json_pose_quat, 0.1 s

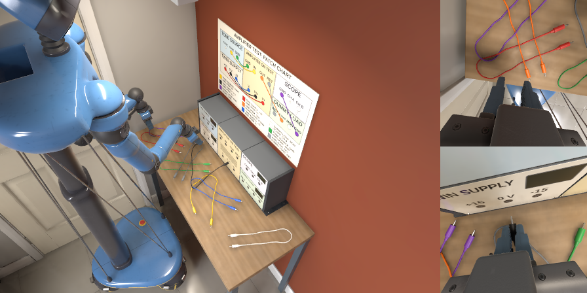R 527 79 61, 51 0 -86, 0 -100 0, 11. L 315 258 151, 14 0 -99, -1 -100 0, 30. Base. Camera 21 -981 1318, 35 57 -74, 85 -52 0
{"right": {"position": [0.527, 0.079, 0.061], "rotation": [0.001, -0.965, 0.002, -0.262], "gripper": 0.011}, "left": {"position": [0.315, 0.258, 0.151], "rotation": [0.001, 0.998, -0.005, 0.068], "gripper": 0.030}, "base": [0.000, 0.000, 0.000]}

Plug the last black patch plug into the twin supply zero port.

{"right": {"position": [0.537, 0.079, 0.062], "gripper": 0.000}}
